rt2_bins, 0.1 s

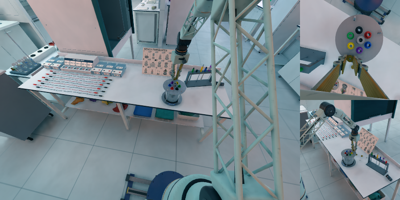R 900 136 206, 0 0 -100, -36 93 0, 27. Base. Camera 55 224 865, 62 11 -78, 18 -98 0

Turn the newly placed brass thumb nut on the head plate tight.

0 128 128 128 128 128 129 239 128 128 128
